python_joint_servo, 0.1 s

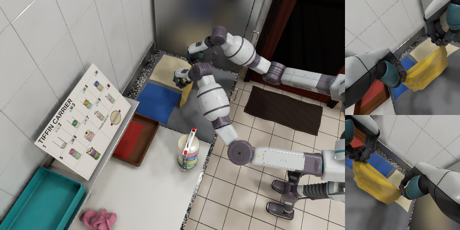R joints 85 18 -19 74 29 -89 5, 960 -229 209, 0 0 -100, 99 16 0, 0, tips 23 58 151, 30 74 154, 6 55 152. L joints 101 12 -56 68 41 -79 34, 958 -37 209, 1 0 -100, -98 18 -1, 0, tips 22 -53 150, 30 -65 153, 6 -65 153. Torso joints 446. Base. Camera 624 895 1519, 20 -47 -86, -92 -40 0
right.servo_j([1.492, 0.316, -0.335, 1.283, 0.507, -1.549, 0.081])
right.gripper.move(0.000)
right.move_thumb(0.023, 0.058, 0.151)
right.move_index(0.030, 0.074, 0.154)
right.move_middle(0.006, 0.055, 0.152)
left.servo_j([1.755, 0.213, -0.982, 1.186, 0.720, -1.386, 0.593])
left.gripper.move(0.000)
left.move_thumb(0.022, -0.053, 0.150)
left.move_index(0.030, -0.065, 0.153)
left.move_middle(0.006, -0.065, 0.153)
torso.move(0.446)
base.move(0.000, 0.000, 0.000)

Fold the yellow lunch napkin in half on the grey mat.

right.servo_j([1.447, 0.331, -0.328, 1.351, 0.512, -1.569, 0.097])
right.move_thumb(0.025, 0.076, 0.143)
right.move_index(0.030, 0.064, 0.150)
right.move_middle(0.007, 0.052, 0.151)
left.servo_j([1.720, 0.240, -0.980, 1.259, 0.717, -1.401, 0.617])
left.move_thumb(0.024, -0.068, 0.144)
left.move_index(0.029, -0.054, 0.148)
left.move_middle(0.007, -0.061, 0.151)
